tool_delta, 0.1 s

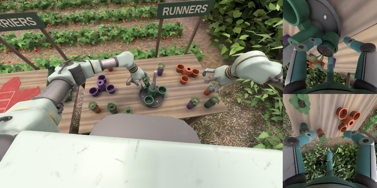R 398 476 362, 10 90 42, 20 -44 88, 81, tips 0 -49 146, 42 24 146, -42 24 146. L 15 625 446, 41 91 -5, -90 41 13, 62, tips 0 49 147, 31 -15 148, -31 -15 148. Base. Camera 714, 0 87 50, 100 0 0

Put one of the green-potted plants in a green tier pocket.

R500500500500500500501t500500500i501501500m499501500 L500500500500500500504t500500500i509495500m492495500 B500500500
